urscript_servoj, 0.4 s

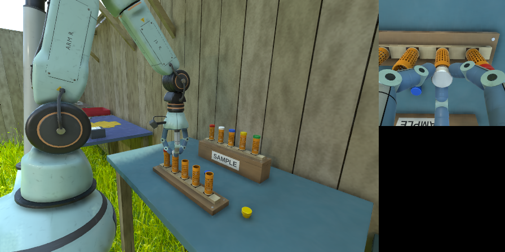R joints 6 0 135 1 38 -67, 299 -31 111, 0 0 -100, 49 87 0, 20, tips 0 -18 146, 15 9 146, -17 9 146. Torso joints 280. Base. Camera -57 -517 346, 64 74 -22, 76 -65 2
servoj([0.0984, -0.0066, 2.3606, 0.0144, 0.6588, -1.1648])
rq_move(218)
set_thumb([0.000, -0.018, 0.146])
set_index([0.015, 0.009, 0.146])
set_middle([-0.017, 0.009, 0.146])
set_torso([0.280])
set_base([0.000, 0.000, 0.0000])

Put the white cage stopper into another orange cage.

servoj([0.0943, 0.0221, 2.3742, 0.0141, 0.6168, -1.1609])
rq_move(245)
set_thumb([0.000, -0.001, 0.138])
set_index([-0.005, -0.002, 0.133])
set_middle([0.004, -0.004, 0.133])
set_base([0.000, 0.000, -0.0001])
